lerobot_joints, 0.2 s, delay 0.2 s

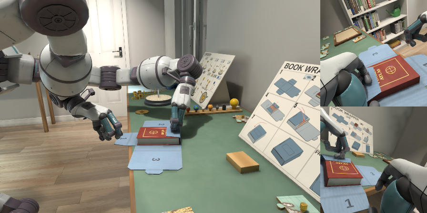R joints 148 3 -121 129 -115 110 -7, 582 38 821, 42 -9 -90, 65 -67 37, 26, tips 24 26 133, 25 90 135, 8 55 92. L joints 109 35 -65 75 111 -88 -49, 790 116 831, -25 -1 -97, 4 100 -2, 27, tips 24 -25 133, 25 -90 135, 8 -54 93. Torso joints 271. Base. Camera 749 -667 1145, 0 96 -28, 100 -1 -3
{"right_j1.pos": 147.6, "right_j2.pos": 3.1, "right_j3.pos": -121.0, "right_j4.pos": 129.4, "right_j5.pos": -115.1, "right_j6.pos": 109.5, "right_j7.pos": -7.4, "right_grip.pos": 22, "right_thumb_x.pos": 23.9, "right_thumb_y.pos": 25.8, "right_thumb_z.pos": 132.9, "right_index_x.pos": 24.7, "right_index_y.pos": 90.2, "right_index_z.pos": 134.9, "right_middle_x.pos": 8.4, "right_middle_y.pos": 54.5, "right_middle_z.pos": 92.5, "left_j1.pos": 109.1, "left_j2.pos": 34.8, "left_j3.pos": -64.7, "left_j4.pos": 75.0, "left_j5.pos": 110.7, "left_j6.pos": -88.3, "left_j7.pos": -49.2, "left_grip.pos": 22, "left_thumb_x.pos": 23.7, "left_thumb_y.pos": -25.4, "left_thumb_z.pos": 133.1, "left_index_x.pos": 24.6, "left_index_y.pos": -90.3, "left_index_z.pos": 135.4, "left_middle_x.pos": 8.4, "left_middle_y.pos": -54.4, "left_middle_z.pos": 93.3, "t1.pos": 271.0, "forward.pos": 0.0, "left.pos": 0.0, "turn_left.pos": 0.0}

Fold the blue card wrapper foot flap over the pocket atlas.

{"right_j1.pos": 147.2, "right_j2.pos": 2.9, "right_j3.pos": -121.4, "right_j4.pos": 129.1, "right_j5.pos": -115.3, "right_j6.pos": 109.2, "right_j7.pos": -7.4, "right_grip.pos": 22, "right_thumb_x.pos": 23.9, "right_thumb_y.pos": 25.6, "right_thumb_z.pos": 132.9, "right_index_x.pos": 24.2, "right_index_y.pos": 90.4, "right_index_z.pos": 134.9, "right_middle_x.pos": 9.1, "right_middle_y.pos": 54.6, "right_middle_z.pos": 92.2, "left_j1.pos": 108.9, "left_j2.pos": 34.5, "left_j3.pos": -65.5, "left_j4.pos": 74.5, "left_j5.pos": 109.9, "left_j6.pos": -88.4, "left_j7.pos": -49.2, "left_grip.pos": 25, "left_thumb_x.pos": 23.6, "left_thumb_y.pos": -25.3, "left_thumb_z.pos": 133.1, "left_index_x.pos": 22.6, "left_index_y.pos": -96.3, "left_index_z.pos": 138.3, "left_middle_x.pos": 8.4, "left_middle_y.pos": -54.2, "left_middle_z.pos": 93.8, "t1.pos": 270.7, "forward.pos": 0.0, "left.pos": 0.1, "turn_left.pos": 0.0}
